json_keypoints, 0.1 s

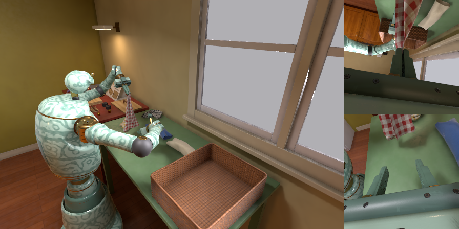R 434 -139 166, -1 86 -51, 100 0 -1, 55. L 437 50 393, 2 -78 -62, 100 2 0, 2. Base. Camera -78 -1149 819, 55 72 -43, 80 -61 0
{"right": {"points": [434.8, -242.2, 226.9, 396.4, -138.7, 166.6, 471.8, -138.6, 166.0]}, "left": {"points": [435.4, 143.6, 467.5, 448.3, 49.8, 393.0, 426.2, 49.3, 393.0]}, "base": [0.0, 0.0, 0.000]}

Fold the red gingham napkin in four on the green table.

{"right": {"points": [431.3, -237.7, 220.3, 396.6, -131.5, 163.5, 468.9, -132.6, 163.3]}, "left": {"points": [435.5, 143.5, 467.7, 449.6, 49.8, 393.0, 424.9, 49.3, 393.0]}, "base": [0.0, 0.2, 0.000]}
